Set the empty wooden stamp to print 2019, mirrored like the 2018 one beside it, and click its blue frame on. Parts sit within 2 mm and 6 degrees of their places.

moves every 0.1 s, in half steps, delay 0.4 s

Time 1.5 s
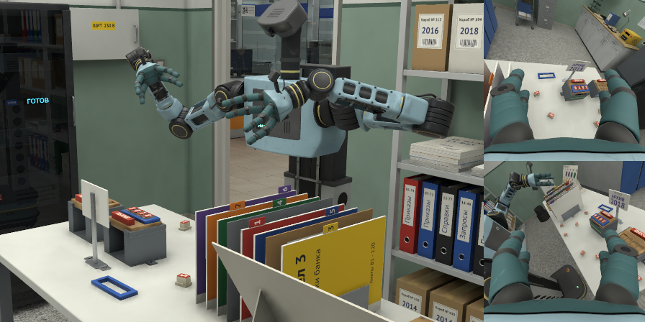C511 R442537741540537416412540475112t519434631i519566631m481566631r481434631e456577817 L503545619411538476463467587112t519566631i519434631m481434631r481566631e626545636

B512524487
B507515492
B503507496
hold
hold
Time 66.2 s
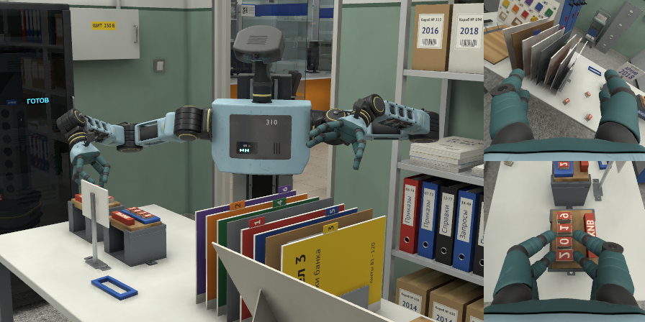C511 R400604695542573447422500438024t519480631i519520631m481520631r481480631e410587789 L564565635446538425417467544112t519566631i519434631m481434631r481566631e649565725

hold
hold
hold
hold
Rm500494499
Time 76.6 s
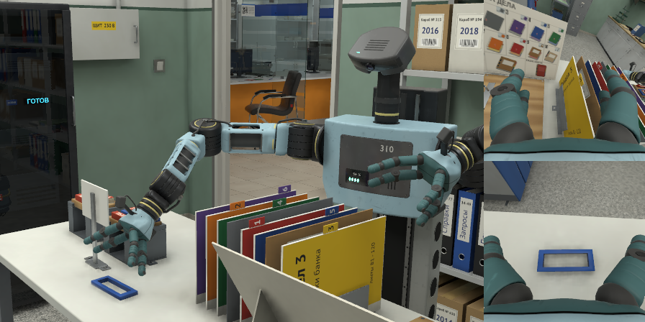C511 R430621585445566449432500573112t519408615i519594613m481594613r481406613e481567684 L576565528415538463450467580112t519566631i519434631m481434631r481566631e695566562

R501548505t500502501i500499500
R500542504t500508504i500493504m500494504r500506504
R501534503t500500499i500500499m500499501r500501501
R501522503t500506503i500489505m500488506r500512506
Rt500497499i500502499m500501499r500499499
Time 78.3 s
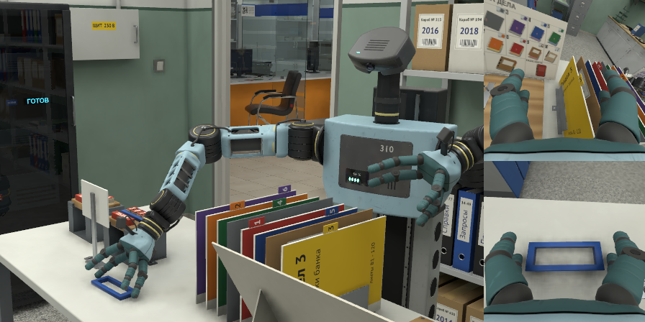C511 R430633585445566449432500573112t519427627i519574627m481574626r481426626e481571683 L576565528415538463450467580112t519566631i519434631m481434631r481566631e695566562

Rt500502501i500498501r500503502
R502494501t500501500m500497501
R502486501r500504502
R501470503m500497502
R501450503r500504501
R502438501m500499500r500501500e500476512
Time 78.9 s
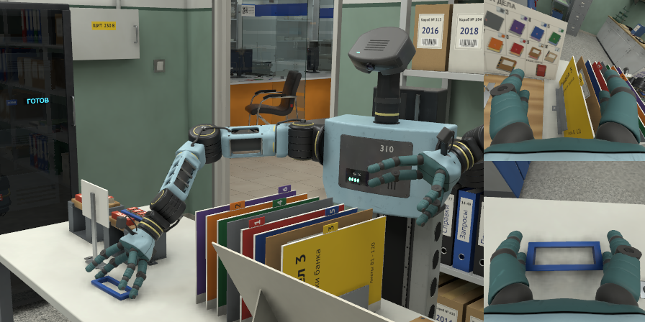C511 R430633585445566449432500573112t519432630i519569629m481570629r481429629e481571683 L576565528415538463450467580112t519566631i519434631m481434631r481566631e695566562

R502434501e504474509
R502442501m500501499e500478507
R502456501r500499500e501484505
R500472500m500501500
hold
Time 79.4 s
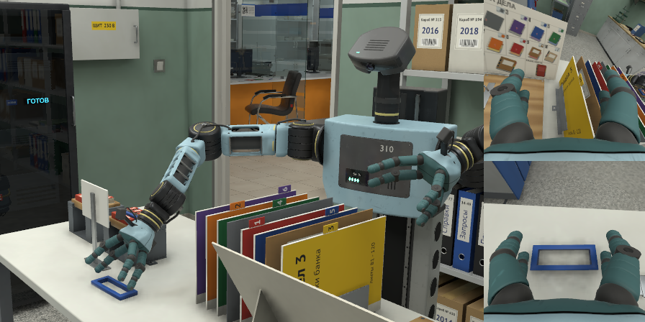C511 R430627585445566449432500573112t519432630i519568630m481568630r481433630e481569684 L576565528415538463450467580112t519566631i519434631m481434631r481566631e695565563

hold
hold
hold
R501500503t500488492i500512492m500512492r500488492
R501502503
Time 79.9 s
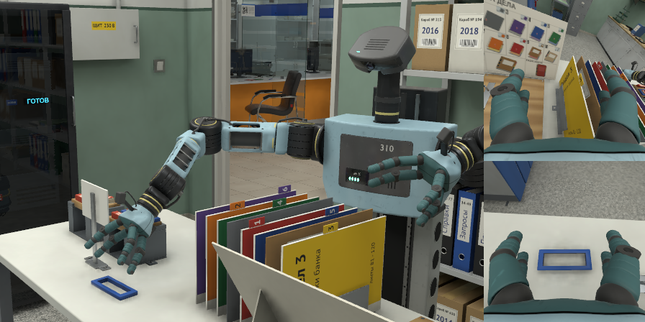C511 R430618585445566449432500573112t519432630i519568630m481569630r481432630e481565685 L576565528415538463450467580112t519566631i519434631m481434631r481566631e695565563

R502508501
R502514501
R502522501
R502530501498500499500
R502540501
R502546501
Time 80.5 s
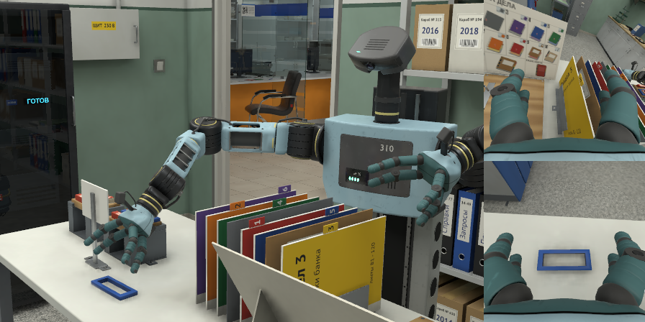C511 R430619585445566449432500573112t519421623i519578623m481579623r481422624e481566685 L576565528415538463450467580112t519566631i519434631m481434631r481566631e695565563

R502548501
R502544501
R502536501
R502526501
hold
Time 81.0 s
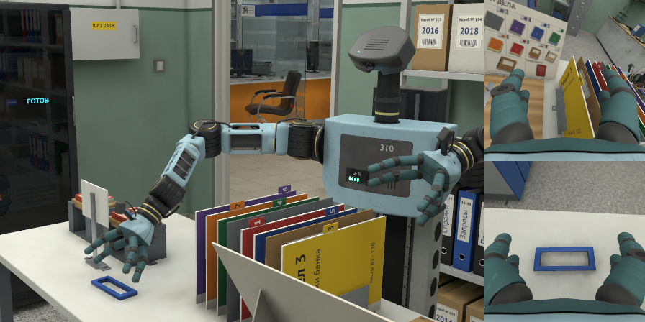C511 R430626585445566449432500573112t519420622i519580622m481581622r481420622e481568684 L576565528415538463450467580112t519566631i519434631m481434631r481566631e695565563

R501506503
hold
hold
hold
Rt500511508i500489508m500488508r500512508
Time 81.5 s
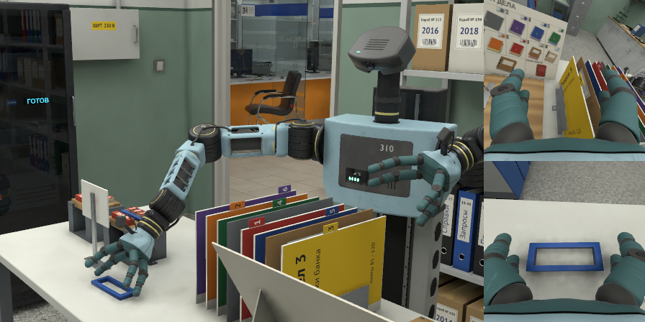C511 R430633585445566449432501573112t519420622i519580622m481581622r481420622e481571682 L576565528415538463450467580112t519566631i519434631m481434631r481566631e695565563

hold
Rt500508505i500492505m500492505r500508505
Rt500506502i500491504m500491504r500510504
Rt500512504i500481506m500481506r500519506
Rt500518505i500472507m500471507r500529507
Rt500498500i500502499m500499501r500500501
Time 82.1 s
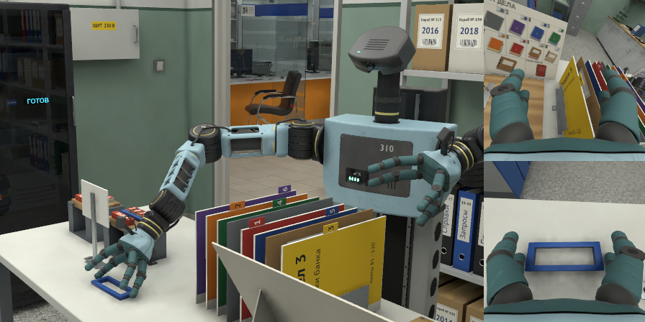C511 R430633585445566449432501573112t519429628i519573628m481572628r481428628e481571682 L576565528415538463450467580112t519566631i519434631m481434631r481566631e695565563

hold
hold
hold
Rm500497501
Ri500502500m500497502r500503501
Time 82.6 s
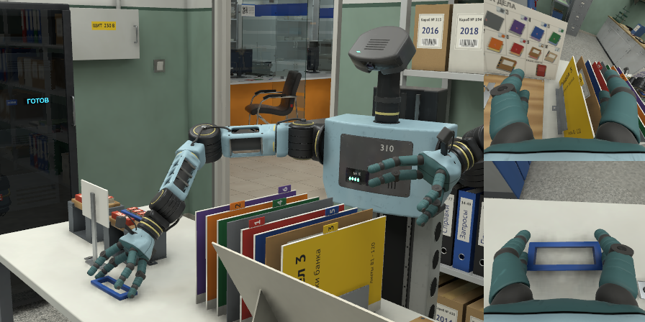C511 R430633585445566448432501573101t519439632i519556633m481569629r481431629e481571683 L576565528415538463450467580112t519566631i519434631m481434631r481566631e695565563

R502494501
R502486501m500496502
R500470500r500503501
R500452500
R501438503m500499500r500501500
R501434503
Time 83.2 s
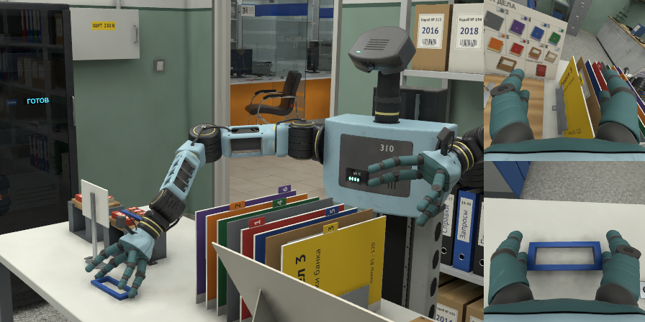C511 R430633585445566449432500573112t519432630i519569630m481570629r481430630e481571683 L576565528415538463450467580112t519566631i519434631m481434631r481566631e695565563

R502440501m500502499r500499499
R502456501
R502472501r500499500
hold
hold
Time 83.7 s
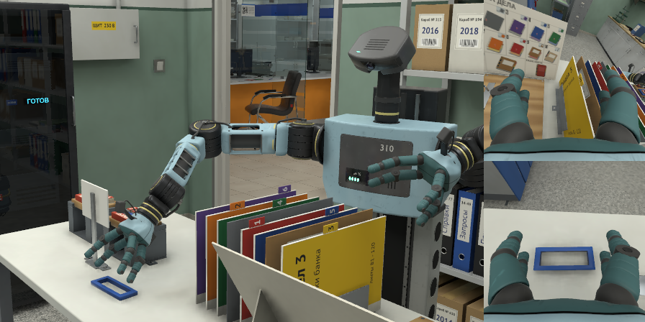C511 R430623585445566448432500573112t519432630i519569630m481567631r481433630e481568685 L576565528415538463450467580112t519566631i519434631m481434631r481566631e695565563

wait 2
R502500501t500495497i500505497m500505497r500495497
R502504501499498502500t500488492i500512492m500512492r500488492
R502508501e500498496
R502514501e500496493
R500522500e499500490
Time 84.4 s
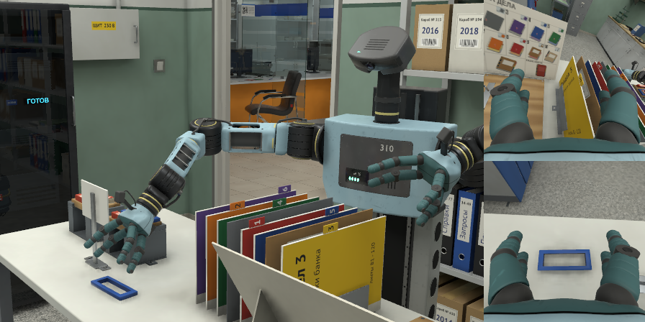C511 R430618585445566448432501573112t519432630i519569630m481568630r481432630e481566686 L576565528415538463450467580112t519566631i519434631m481434631r481566631e695565563

R502532501502500501500i500501499
R502540501
R502546501
R502548501
R501546503
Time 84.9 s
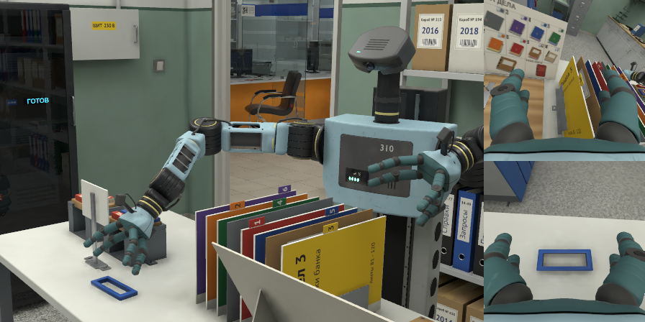C511 R430620585445565448431500573112t519420622i519580622m481580622r481420622e481566685 L576565528415538463450467580112t519566631i519434631m481434631r481566631e695565563

R501536503
R501526503
R502514501
hold
hold
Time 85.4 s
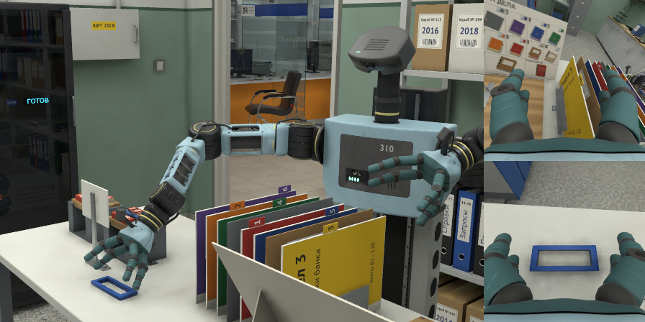C511 R430630585445565448431500573112t519420622i519580622m481580622r481420622e481569683 L576565528415538463450467580112t519566631i519434631m481434631r481566631e695565563

hold
Rt500506504i500494504m500494504r500506504
Rt500512508i500488508m500488508r500512508
Rt500503502i500498501m500498501r500503501
Rt500506503i500490505m500490505r500511505
Rt500501501i500498501m500498501r500502501
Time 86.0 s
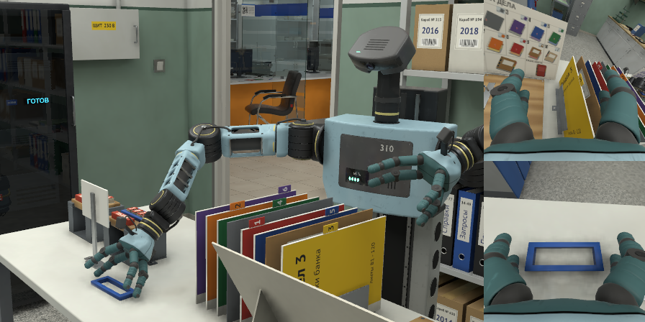C511 R430633585445565448431500573112t519420622i519580622m481580622r481420622e481570682 L576565528415538463450467580112t519566631i519434631m481434631r481566631e695565563

Rt500509504i500488505m500488505r500512505
Rt500514505i500480506m500480506r500520506
Rt500517505i500474507m500474507r500526507
Rt500497499i500505499m500500501r500500501
R501492503m500500501
